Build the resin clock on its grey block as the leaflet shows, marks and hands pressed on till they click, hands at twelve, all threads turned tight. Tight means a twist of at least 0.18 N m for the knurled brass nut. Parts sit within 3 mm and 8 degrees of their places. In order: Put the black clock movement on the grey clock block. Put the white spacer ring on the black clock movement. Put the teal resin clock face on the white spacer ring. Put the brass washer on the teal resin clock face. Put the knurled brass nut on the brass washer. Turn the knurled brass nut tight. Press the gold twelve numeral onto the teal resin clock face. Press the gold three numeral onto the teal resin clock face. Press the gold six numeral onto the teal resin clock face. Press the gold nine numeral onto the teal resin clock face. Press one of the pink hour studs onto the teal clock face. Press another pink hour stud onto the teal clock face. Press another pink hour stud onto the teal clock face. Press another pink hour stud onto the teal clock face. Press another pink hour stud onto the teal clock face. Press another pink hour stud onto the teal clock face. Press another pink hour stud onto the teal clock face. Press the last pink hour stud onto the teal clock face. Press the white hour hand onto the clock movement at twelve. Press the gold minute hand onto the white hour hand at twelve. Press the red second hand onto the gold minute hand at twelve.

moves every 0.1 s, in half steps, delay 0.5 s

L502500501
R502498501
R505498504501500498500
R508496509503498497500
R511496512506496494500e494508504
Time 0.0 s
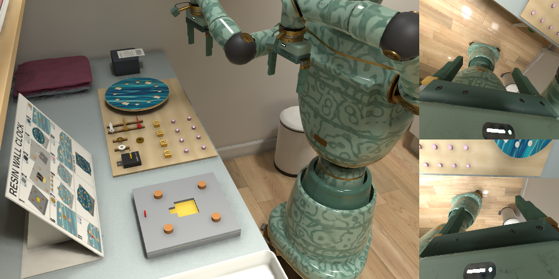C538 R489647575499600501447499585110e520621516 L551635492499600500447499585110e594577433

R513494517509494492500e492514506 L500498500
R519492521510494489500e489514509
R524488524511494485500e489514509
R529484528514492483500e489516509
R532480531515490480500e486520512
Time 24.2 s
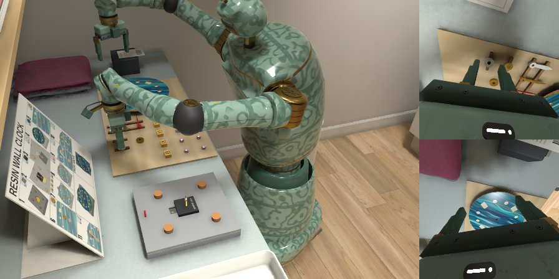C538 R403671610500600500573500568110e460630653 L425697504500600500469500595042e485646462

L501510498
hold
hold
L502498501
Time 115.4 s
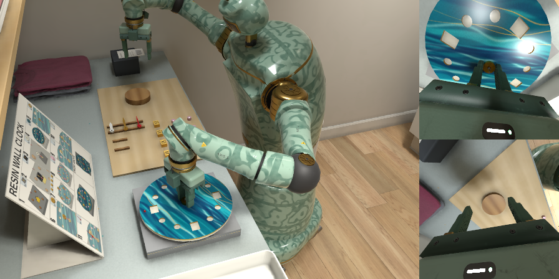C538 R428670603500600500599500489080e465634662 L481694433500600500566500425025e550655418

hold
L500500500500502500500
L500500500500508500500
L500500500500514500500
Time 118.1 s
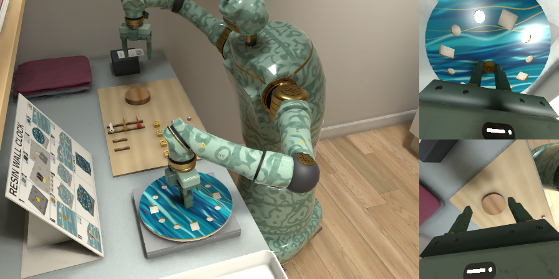C538 R428670603500600500599500489080e465634662 L481694433501600500543500409025e550655418

L500500500500508500500
L500500500500514500500
hold
L500500500500504500500
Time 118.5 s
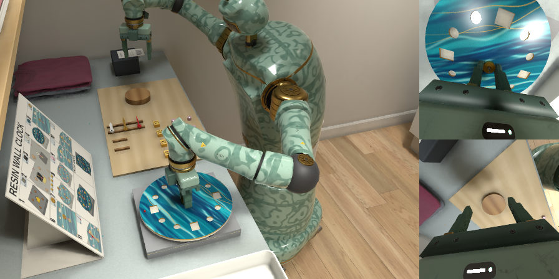C538 R428670603500600500599500489080e465634662 L481694433501600500536500407025e550655418

hold
hold
L500500500502508501500
L500500500502516501500
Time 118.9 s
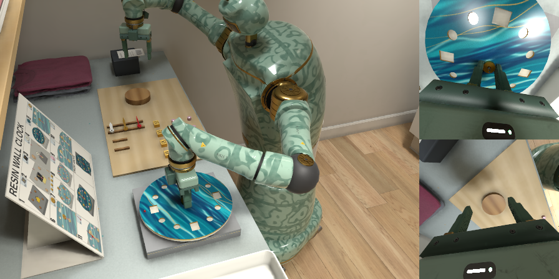C538 R428670603500600500599500489080e465634662 L481694433501600500530499405025e550655418

hold
hold
hold
L502500501499512502500
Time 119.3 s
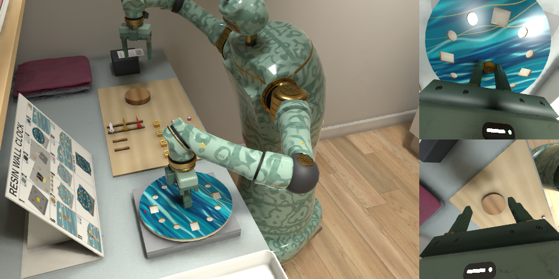C538 R428670603500600500599500489080e465634662 L481694433501600500528500404026e550655418

L502500501499518502500
L503500499500512500500
hold
L500500500
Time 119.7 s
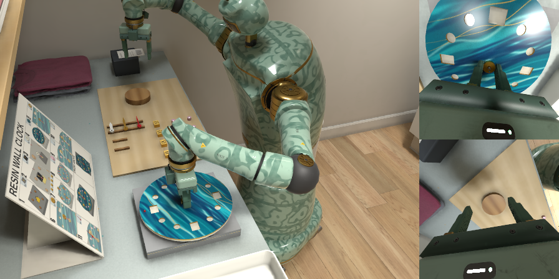C538 R428670603500600500599500489080e465634662 L481694433501600500524500403026e550655418

hold
hold
hold
hold
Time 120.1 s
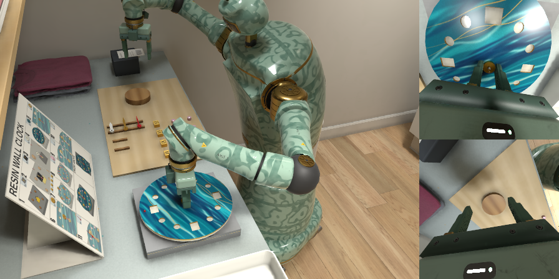C538 R428671603500600500599500489080e465634662 L481694433500600500517500401026e550656418

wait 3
L501500498500506500500
L501500498500508500500
L500500500500510500500
L500500500500510500500
L500500500500508500500
hold
L500500500500504500500
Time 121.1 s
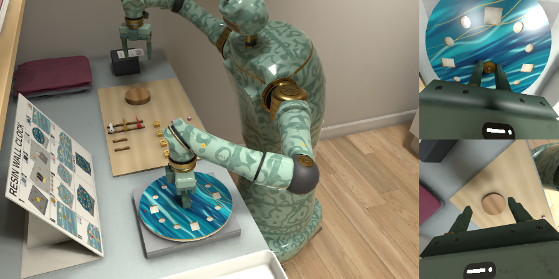C538 R428670603500600500599500489080e465634662 L481694433501600500515500401026e550656418

L500500500500504500500
L500500500500504500500
L500500500500504500500
L500500500500506500500
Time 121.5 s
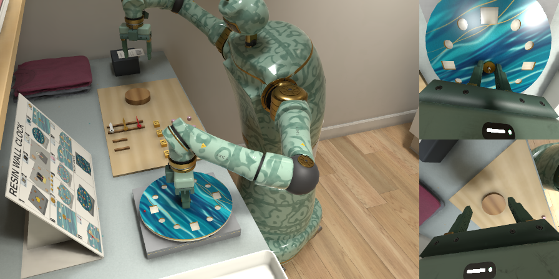C538 R428670603500600500599500489080e465634662 L481694433501600500508500400026e550656418

L500500500500508500500
L500500500500508500500
hold
L500500500500504500500
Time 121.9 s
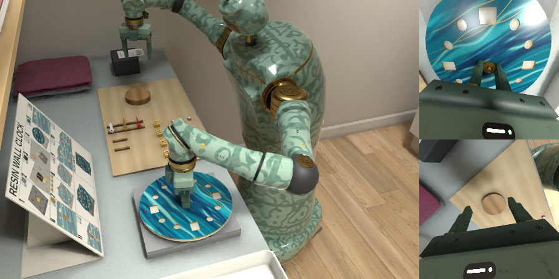C538 R428670603500600500599500489080e465634662 L481694433501600500506500400026e550656418

hold
L500500500500504500500
hold
hold
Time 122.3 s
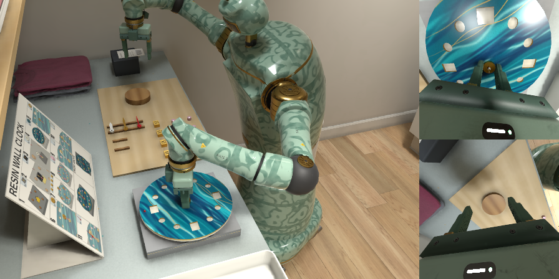C538 R428670603500600500599500489080e465634662 L481694433501600500501500400026e550656418

L500500500500510500500
L500500500500518500500
L500500500500520500500
L500500500500520500500
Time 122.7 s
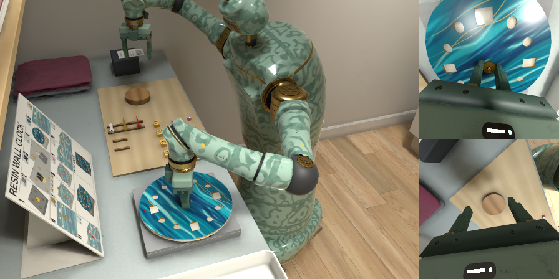C538 R428670603500600500599500489080e465634662 L481694433501600500500500400026e550656418

L500500500500520500500
L500500500502518501500
L500500500502514501500
L500500500500510500500
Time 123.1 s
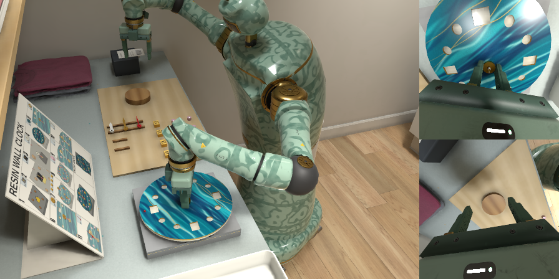C538 R428670603500600500599500489080e465634662 L481694433501600500493500400026e549656418

L500500500500508500500
L500500500502506501500
L500500500500506500500
L500500500500508500500
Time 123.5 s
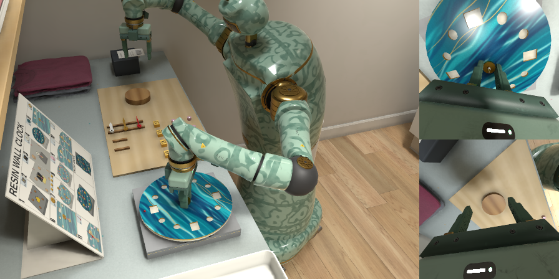C538 R428670603500600500599500489080e465634662 L481694433501600500479500402026e549657418

L500500500502512501500
L500500500502516501500
L500500500500514500500
L500500500500510500500
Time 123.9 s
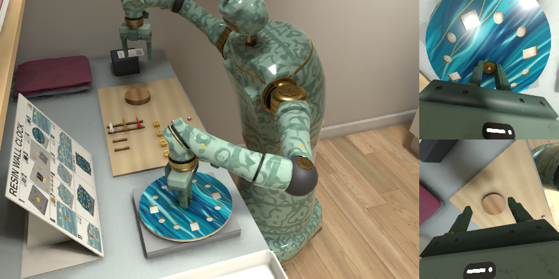C538 R428670603500600500599500489080e465634662 L481694433501600500474500403026e549657418

L500500500500508500500
L500500500500508500500
L500500500500508500500
L500500500500506500500
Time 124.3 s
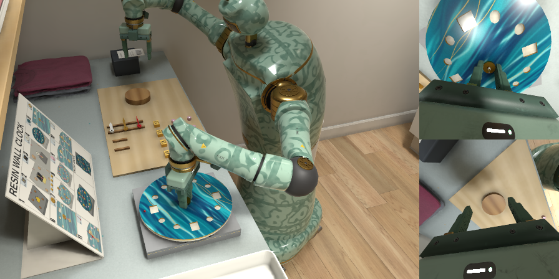C538 R428670603500600500599500489080e465634662 L481694433500600499465500406026e549658418

L500500500500508500500
L500500500500508500500
L500500500500506500500
L500500500502506501500
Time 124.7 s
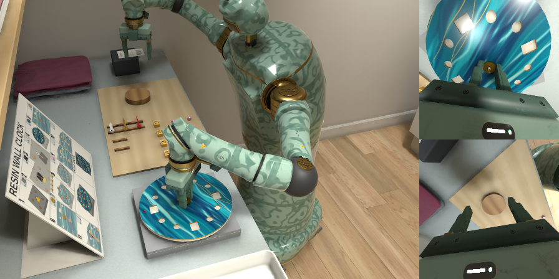C538 R428670603500600500599500489080e465634662 L481694433501600499460500408026e549658418

L500500500502508501500
L500500500500508500500
L500500500500508500500
L500500500500508500500
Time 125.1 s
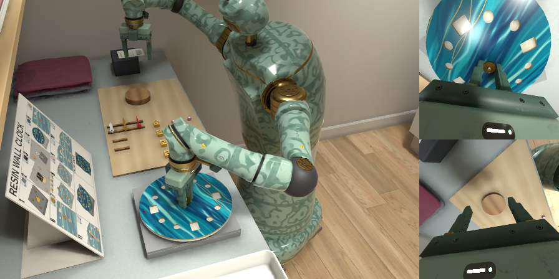C538 R428670603500600500599500489080e465634662 L481694433501600499456499410026e549658418

L500500500500508500500
L500500500500508500500
L500500500500506500500
L500500500500508500500
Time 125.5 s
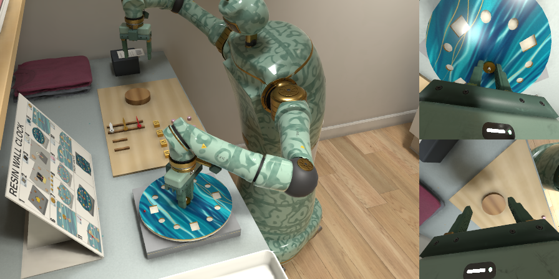C538 R428670603500600500599500489080e465634662 L481694433500600499453499412026e549658418

L500500500500512500500
L500500500500516500500
L500500500500520500500
L500500500501520498500
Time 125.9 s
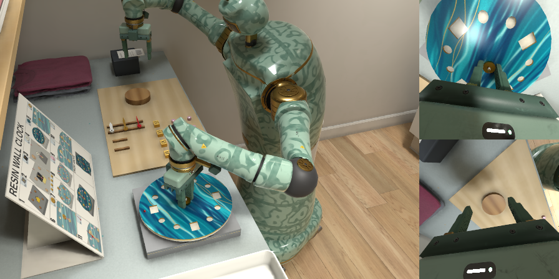C538 R428670603500600500599500489080e465634662 L481694433500600499448499415026e549658418

L500500500501514498500
L500500500500494500500
hold
hold
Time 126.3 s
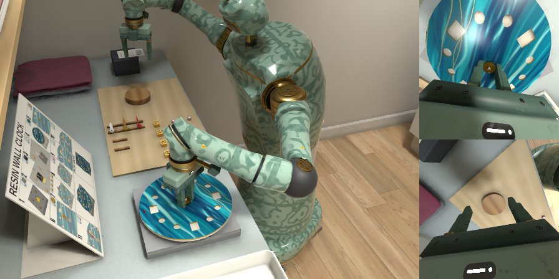C538 R428670603500600500599500489080e465634662 L481694433500600499442499419026e549659418

hold
hold
L500500500500506500500
L500500500500512500500
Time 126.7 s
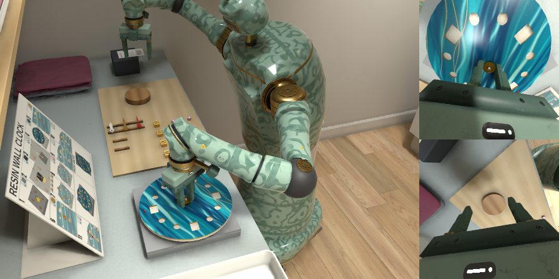C538 R428670603500600500599500489080e465634662 L481694433500600499437499422026e549659418

L500500500500512500500
hold
hold
L500500500500508500500
L500500500502514501500
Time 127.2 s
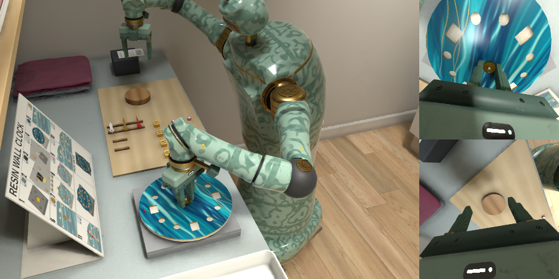C538 R428670603500600500599500489080e465634662 L481694433500600499436499423026e549659418

L500500500502512501500
hold
hold
L500500500500508500500
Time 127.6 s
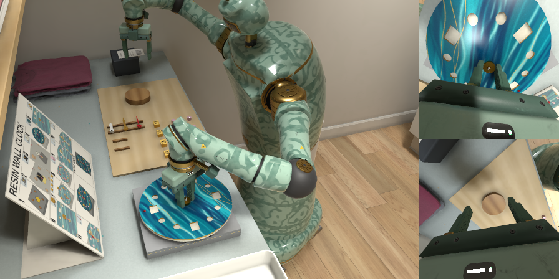C538 R428670603500600500599500489080e465634662 L481694433500600499433499426026e549659418

L500500500500514500500
L500500500500512500500
hold
hold
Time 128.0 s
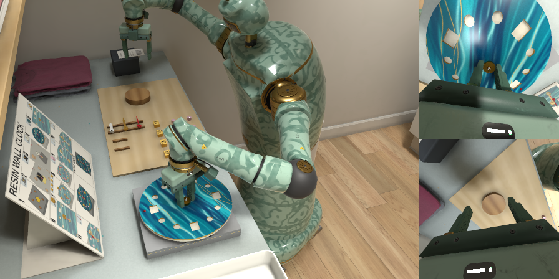C538 R428670603500600500599500489080e465634662 L481694433500600499428499431026e549659418

L500500500500508500500
L500500500500516500500
hold
hold
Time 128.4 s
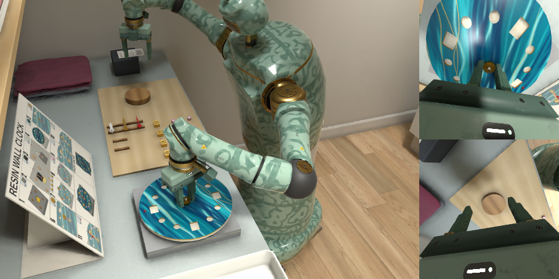C538 R428670603500600500599500489080e465634662 L481694433500600499424499435026e549660418

L500500500500458500510
L500500500498414499500
L501500498498398499500
L503500499497396501500
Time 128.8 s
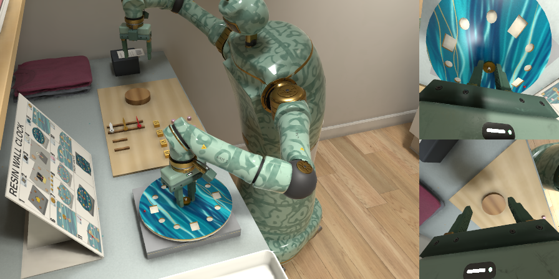C538 R428670603500600500599500489080e465634662 L481694433500600499419499441026e549660418

L503500499497398501500
L502500501500398500500
L499500502500398500500
L499500502497406501500
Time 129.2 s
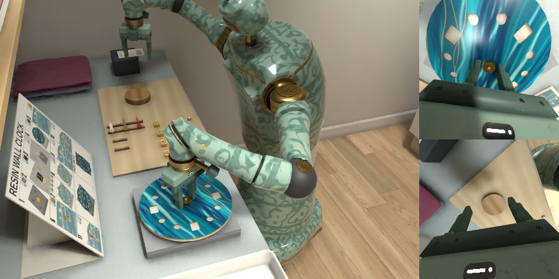C538 R428671603500600500599500489080e465634662 L481694433501600499450499414036e549658418

L500500500498442499500
L501500498498478499500
hold
hold
